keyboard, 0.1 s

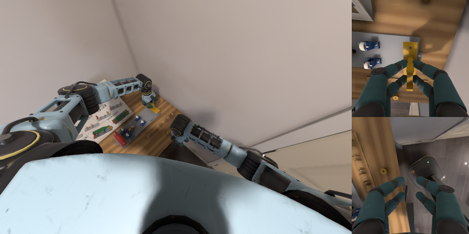R 17 672 191, -1 100 1, 68 1 -74, 22, tips 19 -19 131, 19 19 131, -19 19 131, -19 -19 131. L -172 698 447, 1 100 0, 61 0 79, 6, tips 18 11 131, 19 -12 130, -19 -12 130, -19 10 130. Base. Camera 803, 0 90 45, 100 0 0

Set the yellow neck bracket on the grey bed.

L> f2 x6
